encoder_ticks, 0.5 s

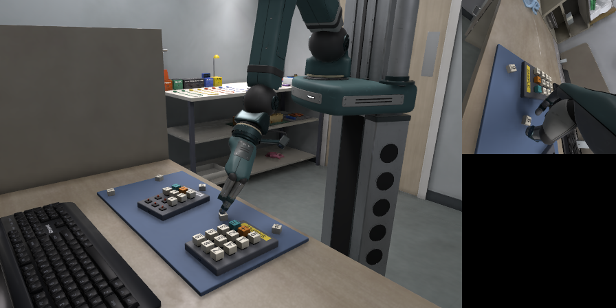R joints -43 47 118 -26 -35, 454 356 45, 35 -15 -93, 34 94 -2, 15, tips 15 26 125, 15 68 125, 7 43 74. Torso joints 638. Camera 586 1008 365, -21 -93 -30, -98 22 0
1560,2578,3388,1757,1649,15,15,26,125,15,68,125,7,43,74,638

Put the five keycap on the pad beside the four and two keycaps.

1602,2577,3337,1897,2173,14,15,26,125,15,68,125,7,43,74,638
